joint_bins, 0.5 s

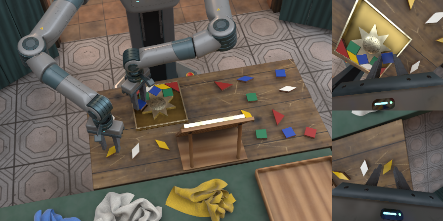R joints 86 38 -96 82 -93 80 -112, 693 -275 36, 1 0 -100, -41 -91 0, 45. L joints 87 -1 -98 93 -94 82 -41, 509 -135 45, 0 0 -100, 70 -71 0, 40. Torso joints 668. Base. Camera 1609 -151 1471, -59 7 -81, 18 98 -5

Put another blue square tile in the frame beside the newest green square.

127 127 128 127 127 127 128 89 127 128 127 128 127 127 128 73 128 128 128 128
